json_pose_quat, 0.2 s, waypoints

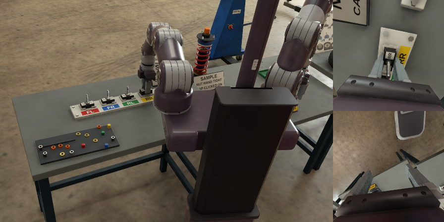R 270 -366 229, 0 0 -100, 0 100 0, 94. L 579 225 49, 0 1 -100, -94 -35 0, 30. Base. Camera -859 378 1013, 78 -15 -60, -12 -99 9
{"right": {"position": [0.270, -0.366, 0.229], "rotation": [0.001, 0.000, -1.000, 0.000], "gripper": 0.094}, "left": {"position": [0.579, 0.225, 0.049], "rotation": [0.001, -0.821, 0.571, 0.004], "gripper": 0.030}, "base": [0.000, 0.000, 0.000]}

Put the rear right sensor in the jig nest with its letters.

{"right": {"position": [0.269, -0.366, 0.229]}, "left": {"position": [0.579, 0.225, 0.045], "rotation": [0.002, -0.821, 0.571, 0.004], "gripper": 0.022}}
